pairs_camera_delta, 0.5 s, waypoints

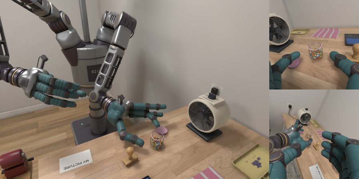R -251 20 665, 96 29 -2, -4 4 -100, 51, tips 0 -41 232, 37 39 234, 0 39 234, -37 39 234. L 63 200 743, 78 46 -42, -61 48 -63, 104, tips 0 70 232, 37 -159 211, 0 -62 235, -37 -164 206. Camera 567, 0 -89 -45

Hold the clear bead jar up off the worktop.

R: position x=-1 y=+0 z=+0 rotation rx=+0.0 ry=-0.1 rz=-0.1 grip=+1 thumb thumb_x=+0 thumb_y=+0 thumb_z=+0 index index_x=+0 index_y=+0 index_z=+0 middle middle_x=+0 middle_y=+0 middle_z=+0 ring ring_x=+0 ring_y=+1 ring_z=+0 | L: position x=+32 y=+31 z=-18 rotation rx=+0.0 ry=+0.5 rz=+0.7 grip=-36 thumb thumb_x=+0 thumb_y=-17 thumb_z=-1 index index_x=+0 index_y=-1 index_z=-1 middle middle_x=+0 middle_y=+26 middle_z=-3 ring ring_x=+0 ring_y=+7 ring_z=+6
